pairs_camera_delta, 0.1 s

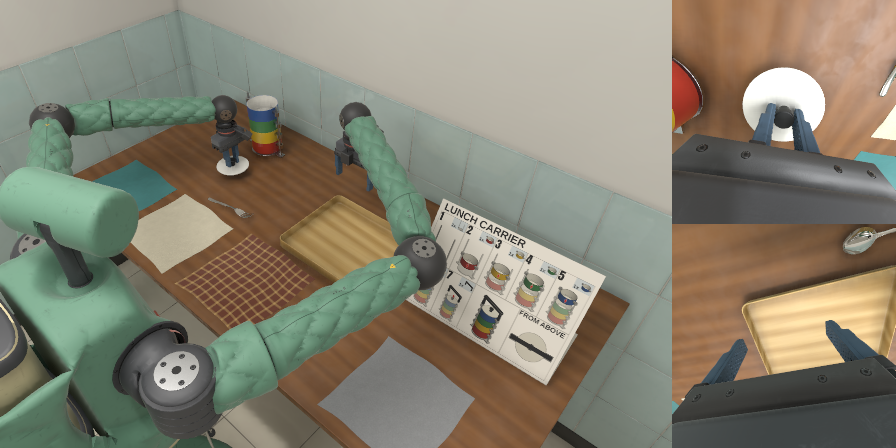R 55 -138 1601, 1 74 68, 75 45 -50, 110. L -365 -221 1867, 0 74 68, -66 51 -55, 25. Base. Camera 1931, -1 -74 -68

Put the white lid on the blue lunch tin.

R: position x=+0 y=+0 z=+0 | L: position x=+2 y=-27 z=-23 rotation rx=+0.0 ry=+0.0 rz=+0.1 grip=-25 | base forward=+0 left=+0 turn_left=+0.0
